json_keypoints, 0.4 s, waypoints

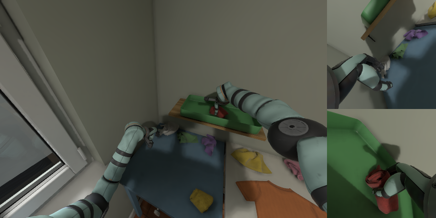R 730 -106 1086, 4 -1 -100, 99 -15 4, 26, tips 13 20 105, 17 59 105, 3 59 105. L 529 218 963, 17 -4 -98, -96 22 -17, 40, tips 13 -13 104, 18 -65 105, 4 -66 105. Base. Head 17 29. Camera 116 28 1457, 80 26 -53, 30 -96 -2
{"right": {"points": [725.1, -105.6, 1205.5, 707.5, -102.9, 1084.6, 753.0, -109.9, 1086.6], "thumb": [12.8, 20.0, 104.6], "index": [17.4, 58.6, 105.4], "middle": [3.4, 58.9, 105.5]}, "left": {"points": [509.0, 223.5, 1081.4, 500.5, 224.9, 958.0, 557.9, 211.7, 968.4], "thumb": [13.0, -13.0, 104.4], "index": [17.5, -65.1, 105.4], "middle": [3.6, -65.8, 105.3]}, "base": [0.0, 0.0, 0.000], "head": [0.300, 0.500]}

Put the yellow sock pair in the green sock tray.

{"right": {"points": [726.1, -104.9, 1205.7, 704.7, -101.7, 1084.1, 762.7, -110.6, 1087.8], "thumb": [12.7, 14.3, 104.7], "index": [17.4, 64.4, 105.4], "middle": [3.4, 64.4, 105.5]}, "left": {"points": [509.3, 223.4, 1081.4, 500.7, 224.9, 958.0, 557.9, 211.7, 968.3], "thumb": [13.2, -13.0, 104.4], "index": [17.5, -64.3, 105.4], "middle": [3.6, -65.7, 105.3]}, "base": [0.1, 0.0, 0.000]}
